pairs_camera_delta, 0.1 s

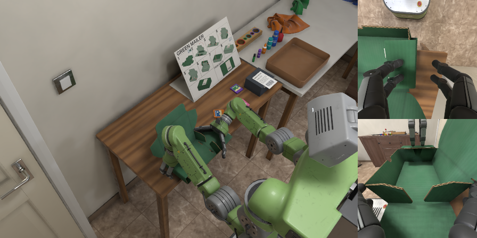R 127 131 1643, -63 76 -16, -75 -53 41, 126, tips 19 -101 127, 18 102 129, -18 101 130, -18 -101 130. L -21 219 1496, 0 61 79, -66 59 -46, 59, tips 18 38 146, 18 -38 146, -18 -38 146, -18 38 147. Base. Camera 2182, 0 -61 -79

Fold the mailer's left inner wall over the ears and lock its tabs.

R: position x=-4 y=-1 z=-6 rotation rx=-5.1 ry=-3.2 rz=+3.1 thumb thumb_x=+0 thumb_y=+0 thumb_z=+0 index index_x=+0 index_y=+0 index_z=+0 middle middle_x=+0 middle_y=+1 middle_z=-1 ring ring_x=+0 ring_y=-1 ring_z=-1 | L: position x=+0 y=+0 z=+0 rotation rx=-0.2 ry=-0.1 rz=+0.0 thumb thumb_x=+0 thumb_y=+0 thumb_z=+0 index index_x=+0 index_y=+0 index_z=+0 middle middle_x=+0 middle_y=+0 middle_z=+0 ring ring_x=+0 ring_y=+0 ring_z=+0 | base forward=+0 left=+0 turn_left=+0.0
